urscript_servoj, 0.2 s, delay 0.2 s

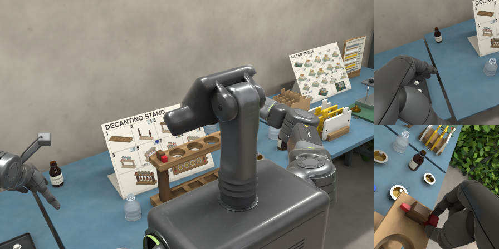R joints 81 48 -68 60 38 -104 93, 557 -527 237, -1 -2 -100, -2 -100 2, 5, tips 17 33 124, 17 60 125, 7 45 62, -10 43 56, -22 41 51. L joints 123 73 -108 120 90 -56 59, 438 230 348, 0 -42 -91, -100 -1 0, 96, tips 15 9 124, 21 -103 125, 4 -103 126, -13 -104 122, -27 -100 105. Torso joints 340. Base. Camera -397 347 910, 75 -48 -45, -56 -83 -4
servoj([1.4106, 0.8291, -1.1889, 1.0473, 0.6670, -1.8221, 1.6261]) # right
rq_move(242) # right
set_thumb([0.017, 0.033, 0.124]) # right
set_index([0.017, 0.060, 0.125]) # right
set_middle([0.007, 0.045, 0.062]) # right
set_ring([-0.010, 0.043, 0.056]) # right
set_little([-0.022, 0.041, 0.051]) # right
servoj([2.1549, 1.2733, -1.8833, 2.1008, 1.5714, -0.9722, 1.0384]) # left
rq_move(0) # left
set_thumb([0.015, 0.009, 0.124]) # left
set_index([0.021, -0.103, 0.125]) # left
set_middle([0.004, -0.103, 0.126]) # left
set_ring([-0.013, -0.104, 0.122]) # left
set_little([-0.027, -0.100, 0.105]) # left
set_torso([0.340])
set_base([0.000, 0.000, 0.0000])

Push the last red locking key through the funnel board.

servoj([1.4164, 0.8110, -1.1908, 1.0138, 0.6600, -1.8096, 1.6171]) # right
rq_move(255) # right
set_thumb([0.018, 0.047, 0.119]) # right
set_index([0.019, 0.045, 0.119]) # right
set_middle([0.007, 0.044, 0.063]) # right
set_little([-0.021, 0.041, 0.052]) # right
set_thumb([0.015, 0.010, 0.124]) # left
set_index([0.021, -0.103, 0.126]) # left
set_ring([-0.012, -0.104, 0.122]) # left
set_little([-0.028, -0.102, 0.104]) # left
set_base([0.000, 0.000, -0.0001])
